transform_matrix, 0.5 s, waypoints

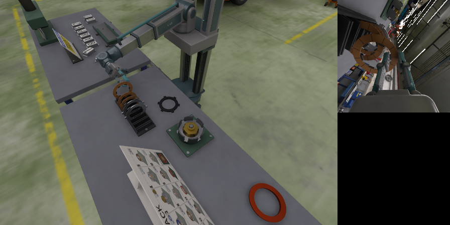R 700 320 152, -9 99 -9, -62 1 79, 21. Base. Camera 862 976 735, -33 -49 -81, -82 58 -2
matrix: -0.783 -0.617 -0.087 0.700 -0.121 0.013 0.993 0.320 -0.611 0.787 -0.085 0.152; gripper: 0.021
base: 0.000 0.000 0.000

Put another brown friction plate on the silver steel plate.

matrix: -0.541 -0.811 -0.222 0.652 -0.584 0.172 0.794 0.402 -0.606 0.559 -0.566 0.287; gripper: 0.000
